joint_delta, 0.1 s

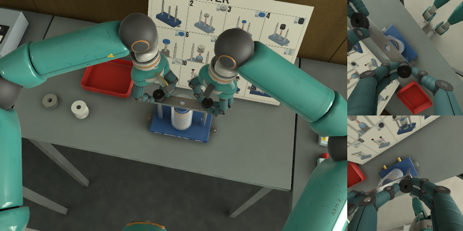R joints 109 56 -54 100 101 -102 -170, 489 -101 171, 1 12 -99, -48 -87 -11, 19, tips 0 -19 145, 12 19 146, -12 17 146. L joints 120 47 -68 90 -74 94 -156, 497 24 167, -2 -12 -99, -67 74 -8, 24, tips 0 21 145, 12 -20 147, -12 -20 147. Torso joints 407. Base. Camera 116 -65 905, 40 5 -91, 13 -99 0

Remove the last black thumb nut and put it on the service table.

R502500502498503497498485t500517493i500485494m500486494 L499502501504499497501484t500496500i500502500m500501500 B500500500
